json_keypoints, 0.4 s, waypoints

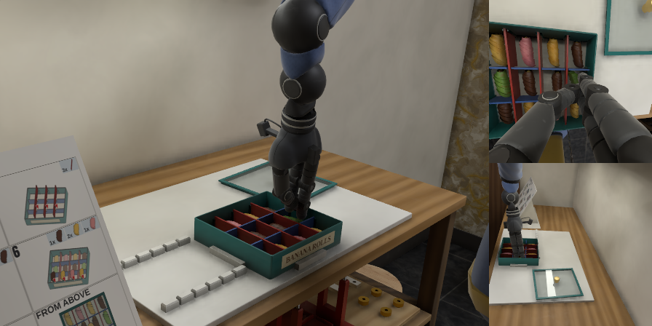R 613 -116 70, 16 -18 -97, -3 -98 17, 0, tips 0 19 173, 15 23 191, -15 23 191. Base. Camera -30 718 533, 63 -69 -34, -72 -69 5
{"arm": {"points": [593.3, -94.5, 186.6, 613.2, -105.9, 68.4, 612.6, -125.6, 71.9], "thumb": [0.0, 19.3, 172.7], "index": [15.2, 23.1, 191.2], "middle": [-15.2, 23.3, 191.1]}, "base": [0.0, 0.0, 0.000]}

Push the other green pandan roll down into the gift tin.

{"arm": {"points": [593.2, -93.3, 181.0, 613.5, -104.6, 62.9, 612.8, -124.3, 66.3], "thumb": [0.0, 43.3, 155.7], "index": [15.2, 15.7, 190.4], "middle": [-15.2, 17.3, 190.1]}}
